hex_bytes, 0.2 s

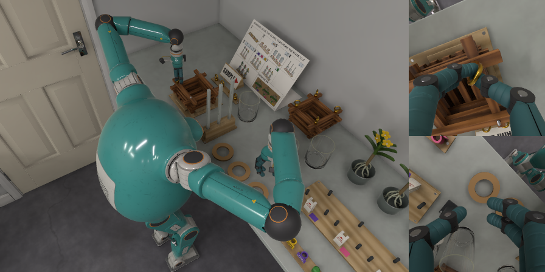R 245 972 619, 0 100 -1, -97 0 23, 25, tips 0 -22 146, 12 21 147, -12 20 146. L -122 1041 1220, -1 100 1, -16 -1 99, 2, tips 0 0 141, 12 -6 142, -12 -31 146. Base. Camera 1178, 1 78 63, 100 -1 0

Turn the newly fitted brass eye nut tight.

800800800800800800CCD80080080080080080080080080080E7EC8018007F2CE0FFF800800800800800800800800800800800800
